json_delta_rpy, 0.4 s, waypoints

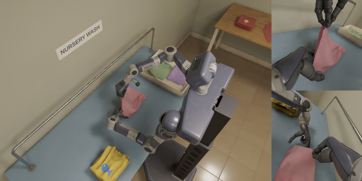R 545 19 988, -1 -3 -100, 37 93 -4, 0, tips 15 40 125, 24 46 124, 7 53 126, -10 43 56, -22 42 51. L 487 80 859, -34 -63 -70, -91 41 7, 77, tips 15 -1 124, 24 -93 126, 6 -93 125, -10 -40 66, -21 -39 59. Base. Camera -16 730 2218, 32 -52 -79, -83 -55 3

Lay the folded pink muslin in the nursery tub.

{"right": {"position": {"x": 0.0, "y": 0.1, "z": 0.0}, "thumb": {"thumb_x": 0.9, "thumb_y": 18.5, "thumb_z": -6.7}, "index": {"index_x": -2.1, "index_y": -5.7, "index_z": -2.4}, "middle": {"middle_x": -1.8, "middle_y": -9.5, "middle_z": -4.6}, "ring": {"ring_x": -0.6, "ring_y": -0.5, "ring_z": 0.5}, "little": {"little_x": 0.4, "little_y": 0.0, "little_z": 0.0}}, "left": {"position": {"x": -4.6, "y": -10.2, "z": -7.9}, "rotation": {"roll": 0.0, "pitch": -0.1, "yaw": 0.0}, "thumb": {"thumb_x": 0.0, "thumb_y": 0.1, "thumb_z": 0.0}, "index": {"index_x": 0.0, "index_y": -0.2, "index_z": 0.0}, "middle": {"middle_x": 0.0, "middle_y": -0.2, "middle_z": 0.0}, "little": {"little_x": -0.6, "little_y": -0.1, "little_z": -0.1}}, "base": {"forward": 0.0, "left": 0.2, "turn_left": 0.0}}
